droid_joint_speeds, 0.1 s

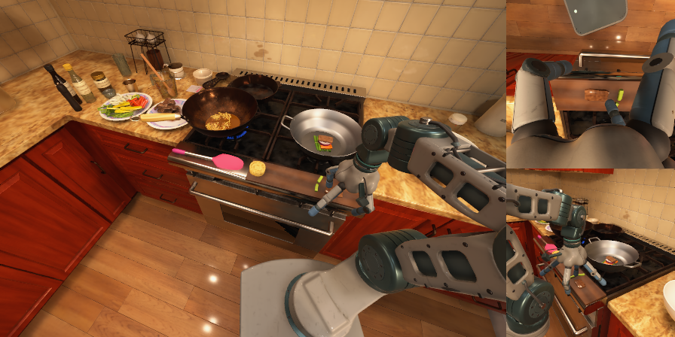R joints 66 -73 -24 137 0 67 -20, 332 -127 991, 1 0 -100, 89 46 1, 91, tips 0 -54 157, 124 0 138, 0 55 158, -124 0 138. Torso joints 563. Base. Camera 16 161 1530, 63 -2 -78, -3 -100 0

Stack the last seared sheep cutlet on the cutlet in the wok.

[0.07, -0.05, 0.04, -0.16, -0.04, 0.12, -1.31, 0.50, 0.000, 0.046, -0.013, -0.011, 0.000, 0.011, 0.000, -0.075, -0.012, 0.012, 0.000, 0.011, 0.000, 0.000, 0.000, 0.00]
